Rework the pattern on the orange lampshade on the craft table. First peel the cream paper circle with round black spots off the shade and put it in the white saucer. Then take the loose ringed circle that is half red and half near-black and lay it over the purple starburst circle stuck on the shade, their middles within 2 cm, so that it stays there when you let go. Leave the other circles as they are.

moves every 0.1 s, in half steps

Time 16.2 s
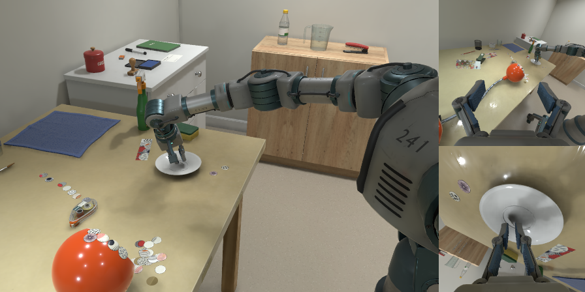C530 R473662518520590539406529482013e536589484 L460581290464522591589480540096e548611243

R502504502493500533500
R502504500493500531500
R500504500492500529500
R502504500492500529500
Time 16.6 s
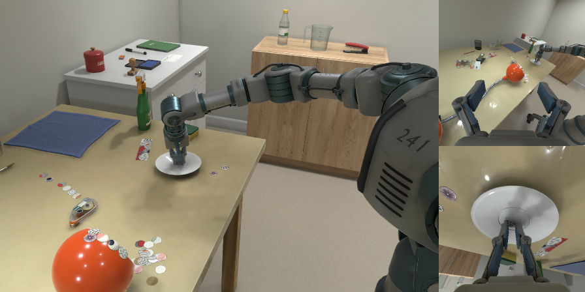C530 R472663518500594535402507481013e548588494 L460581290464522591589480540096e548611243

R502502500494500527500
R504500502495500516500
hold
hold
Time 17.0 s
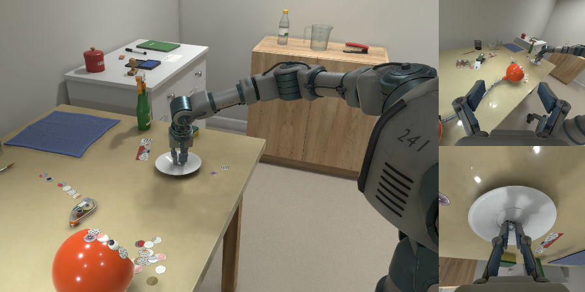C530 R472664518490594533402497481013e554588499 L460581290464522591589480540096e548611243

hold
R502498500
hold
R502500500
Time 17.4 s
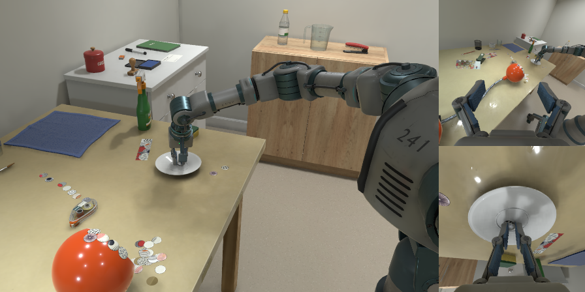C530 R472664518491594533402497481013e554588499 L460581290464522591589480540096e547611243

hold
hold
R502500500
hold
